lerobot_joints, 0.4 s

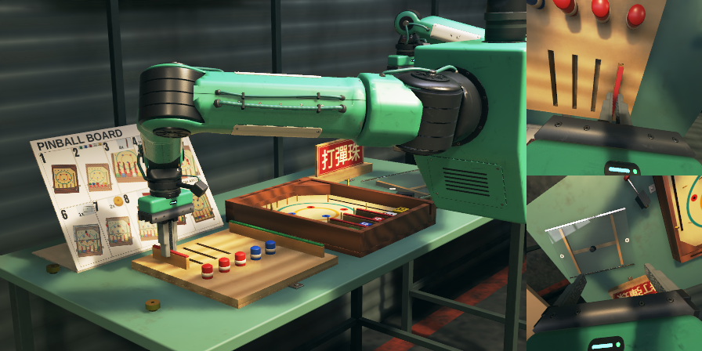R joints 95 71 -78 94 -88 106 -140, 557 -505 249, 0 0 -100, 29 96 0, 110. L joints 101 52 -122 95 95 -67 39, 603 355 22, 0 0 -100, 2 100 0, 7. Torso joints 605. Base. Camera -505 1270 519, 66 -72 -23, -74 -67 -2
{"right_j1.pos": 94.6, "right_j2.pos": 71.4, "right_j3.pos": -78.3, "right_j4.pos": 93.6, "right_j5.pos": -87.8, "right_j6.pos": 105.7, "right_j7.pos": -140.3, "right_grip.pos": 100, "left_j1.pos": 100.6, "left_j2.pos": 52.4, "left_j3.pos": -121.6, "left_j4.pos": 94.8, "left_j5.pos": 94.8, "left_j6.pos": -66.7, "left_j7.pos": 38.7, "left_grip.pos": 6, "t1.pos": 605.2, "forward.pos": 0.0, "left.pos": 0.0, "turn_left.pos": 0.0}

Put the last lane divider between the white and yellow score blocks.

{"right_j1.pos": 94.6, "right_j2.pos": 71.4, "right_j3.pos": -78.3, "right_j4.pos": 93.6, "right_j5.pos": -87.8, "right_j6.pos": 105.7, "right_j7.pos": -140.3, "right_grip.pos": 100, "left_j1.pos": 103.2, "left_j2.pos": 53.2, "left_j3.pos": -120.1, "left_j4.pos": 96.3, "left_j5.pos": 96.0, "left_j6.pos": -70.0, "left_j7.pos": 39.0, "left_grip.pos": 0, "t1.pos": 605.2, "forward.pos": 0.0, "left.pos": 0.0, "turn_left.pos": 0.0}
